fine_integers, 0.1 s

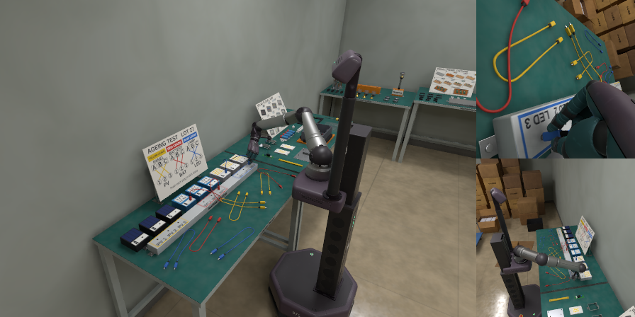R 554 -141 66, 26 28 -92, -64 76 4, 0, tips 4 40 123, 16 57 127, 7 45 63, -10 43 56, -22 42 51. Base. Camera -326 1411 1040, 47 -75 -47, -85 -53 0
55426,-14085,6588,-9421,26173,2458,0,382,4017,12338,1592,5665,12690,660,4539,6295,-983,4303,5618,-2203,4207,5097,0,0,0

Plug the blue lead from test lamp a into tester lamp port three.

55560,-14005,6804,-9394,26185,2345,0,1682,6217,11538,2092,3065,11590,660,4549,6298,-993,4247,5682,-2174,4215,5104,13,-11,1
